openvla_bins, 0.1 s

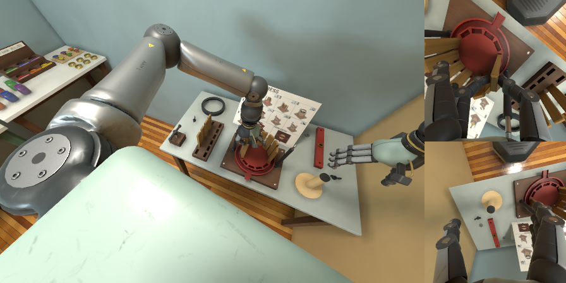R 466 89 447, -1 54 84, -85 -44 28, 126, tips 0 -75 145, 23 74 147, 0 74 147, -23 74 147. L 167 7 693, 12 52 84, -99 14 6, 5, tips 0 11 144, 23 -86 142, 0 -11 146, -23 -79 145. Base. Camera 797, 0 -53 -85

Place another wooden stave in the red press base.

128 128 128 128 128 128 255 128 128 128 128 128 128 128 128 128 128 128 128 127 129 130 128 128 128 0 128 128 128 128 128 128 128 128 128 128 128 128 128 128 128
